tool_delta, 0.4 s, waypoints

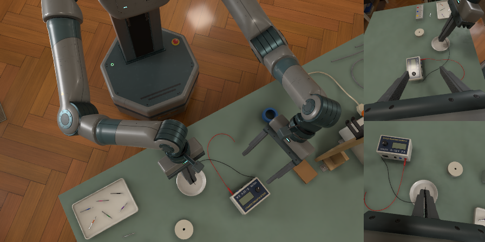R 31 986 124, 22 93 -30, -82 0 -58, 4. L 233 900 152, -41 83 -37, -59 7 80, 96. Camera 1043, 0 95 31, 100 0 0

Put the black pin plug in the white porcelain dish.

R491499535500500500496 L500500500500500500500
